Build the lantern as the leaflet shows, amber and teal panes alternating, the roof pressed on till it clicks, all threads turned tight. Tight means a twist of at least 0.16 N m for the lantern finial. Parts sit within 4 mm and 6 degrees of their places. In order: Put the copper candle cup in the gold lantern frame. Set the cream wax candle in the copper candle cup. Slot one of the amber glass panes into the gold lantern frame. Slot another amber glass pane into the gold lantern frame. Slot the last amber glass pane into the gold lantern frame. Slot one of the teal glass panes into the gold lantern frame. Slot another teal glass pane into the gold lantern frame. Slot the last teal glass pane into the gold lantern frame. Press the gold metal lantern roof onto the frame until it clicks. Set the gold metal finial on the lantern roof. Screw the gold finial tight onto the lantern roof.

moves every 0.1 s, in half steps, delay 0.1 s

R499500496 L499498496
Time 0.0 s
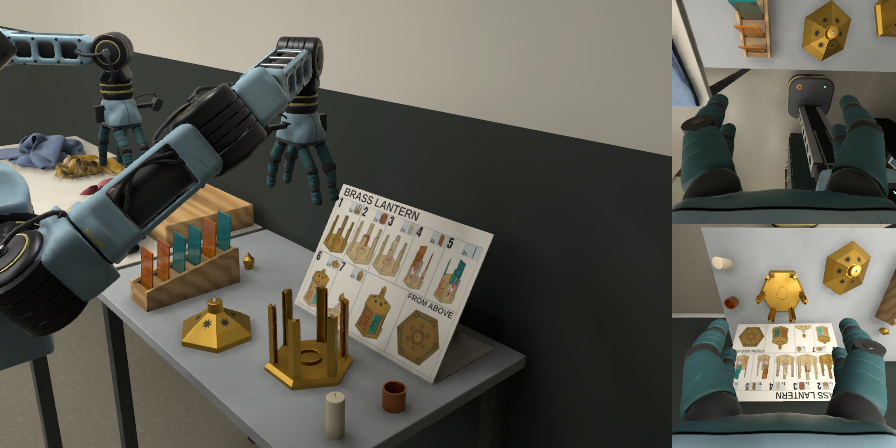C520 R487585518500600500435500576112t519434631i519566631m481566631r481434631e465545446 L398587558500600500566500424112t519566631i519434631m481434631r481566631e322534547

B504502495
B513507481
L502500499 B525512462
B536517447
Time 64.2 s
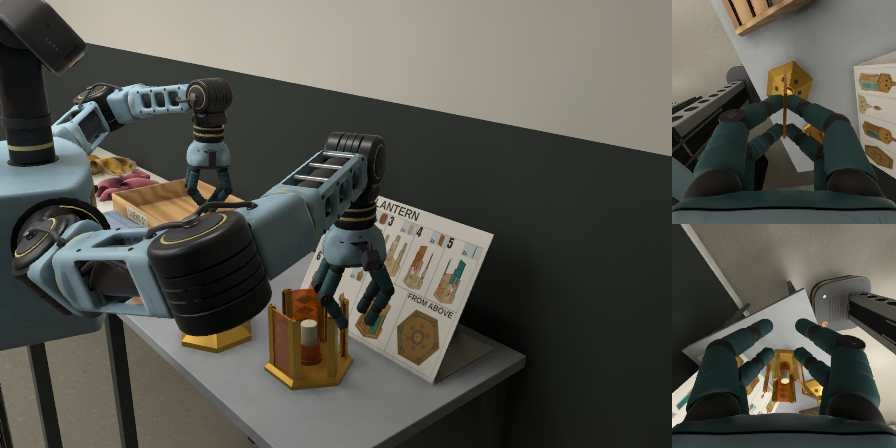C520 R508609448500600500403500475022t518481631i519520631m481519631r481481631e473563381 L440608559492600499595508530000t519508630i519494631m481494631r481508631e378566597

L642488391499542492500e655468429
L642490391499542492500e646476415
L643488393499542492500e637482401
L643488393497540492500e628488388
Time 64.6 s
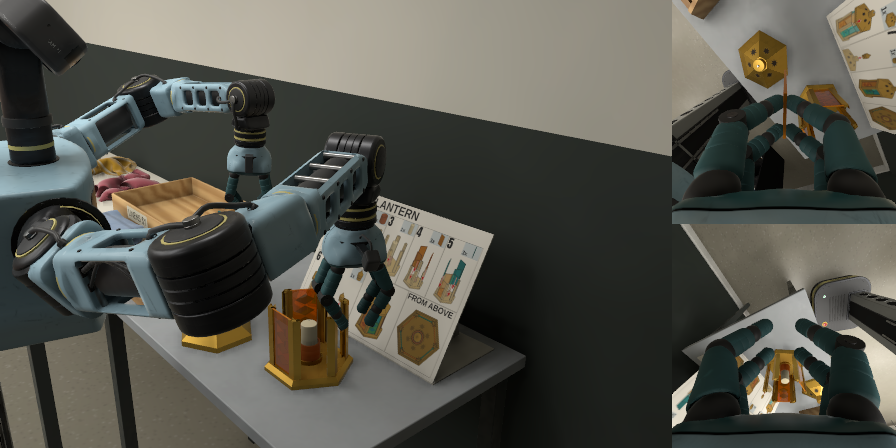C520 R509609448500600500403500475022t518481631i519520631m481519631r481481631e473563381 L463606543494600500600506507000t519508630i519494631m481494631r481508631e404560587

L643490393497542492500
L638494397497544491500
L631500401499546490500
L614508414499538492500
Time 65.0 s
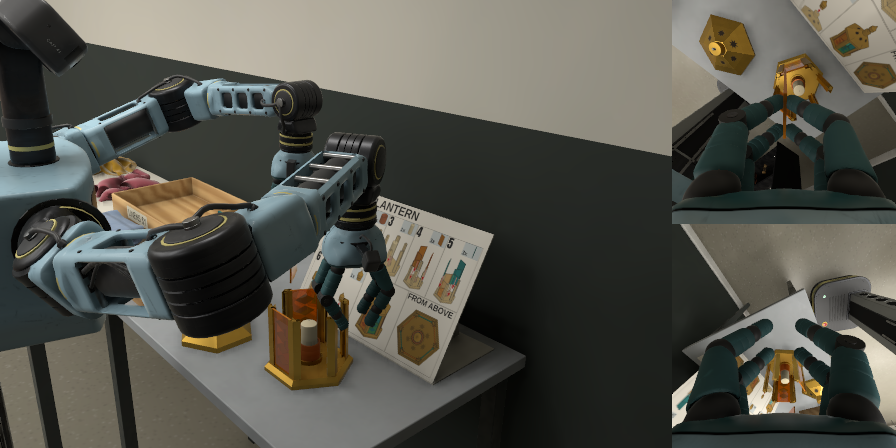C520 R509609448500600500403500475022t518481631i519520631m481519631r481481631e473563381 L489604524496600500598504481000t519508630i519494631m481494631r481508631e428559562

L592518430499526492500
L562526453500514494500
L535528473
L516524490
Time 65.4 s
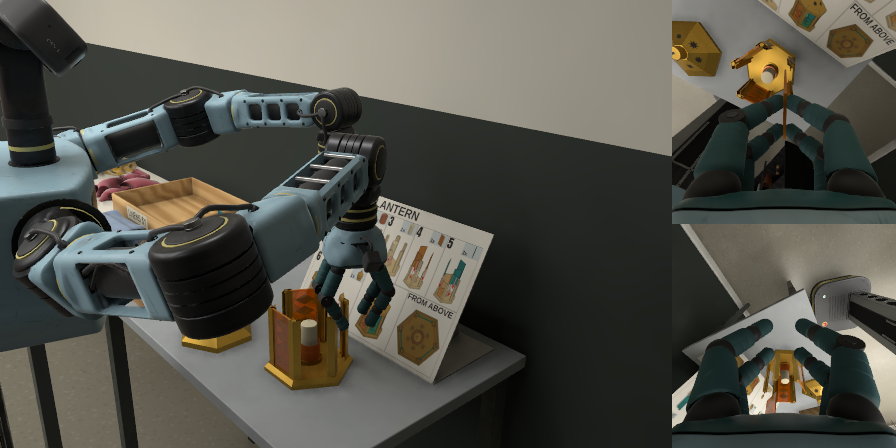C520 R509609448500600500403500475022t518481631i519520631m481519631r481481631e473563381 L503606514498600500594502467000t519508630i519494631m481494631r481508631e435562548

L506516498
L500510500
hold
hold
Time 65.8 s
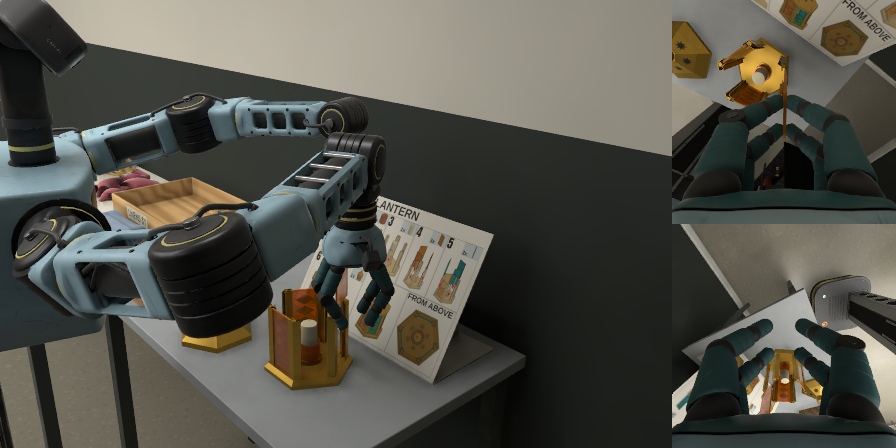C520 R508609448500600500403500475022t518481631i519520631m481519631r481481631e473563381 L505610513500600500594500466000t519508630i519494631m481494631r481508631e436563546

hold
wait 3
L494498502
L493498505
hold
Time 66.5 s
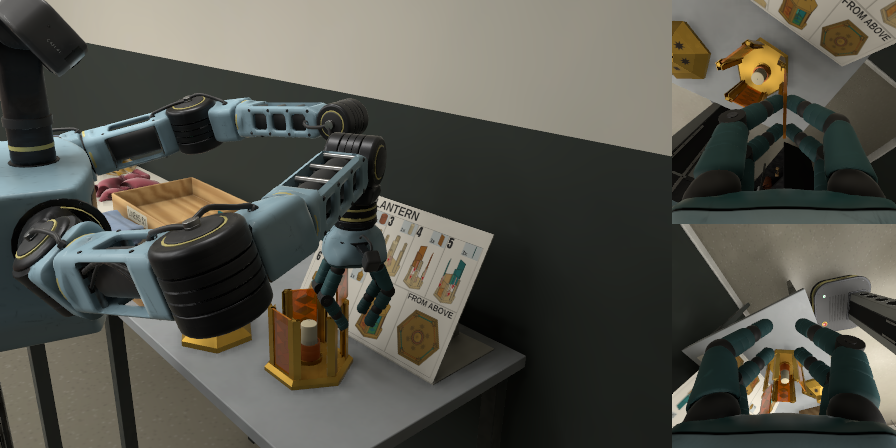C520 R509609448500600500403500475022t518481631i519520631m481519631r481481631e473563381 L505610513500600500594500466000t519508630i519494631m481494631r481508631e436563546

hold
hold
hold
L496502499
L494506500499500503500
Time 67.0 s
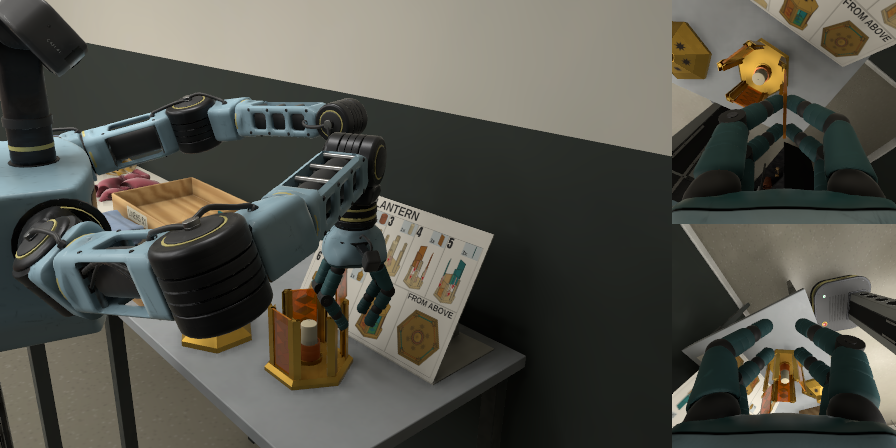C520 R509609448500600500403500475022t518481631i519520631m481519631r481481631e473563381 L505610513500600500594500466000t519508630i519494631m481494631r481508631e436563547

L494512502
L494514502
L496516501
L496514501
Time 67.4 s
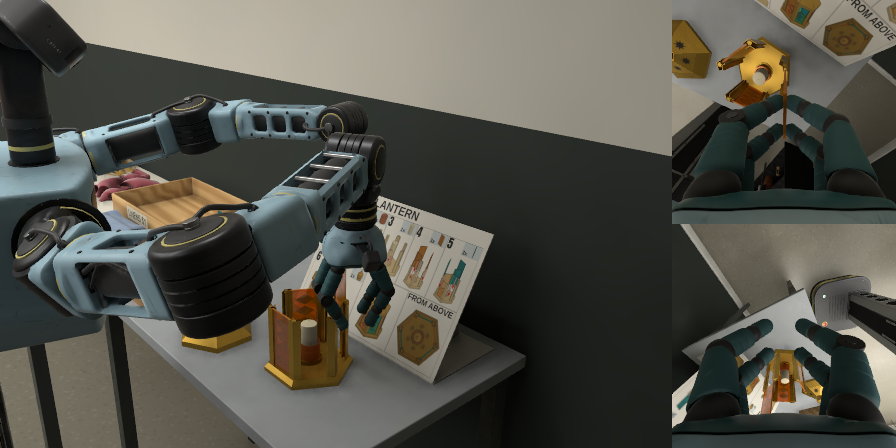C520 R509609448500600500403500475022t518481631i519520631m481519631r481481631e473563381 L504612513499600500594501466000t519508630i519494631m481494631r481508631e436564547

L496514501
L496512501
hold
hold
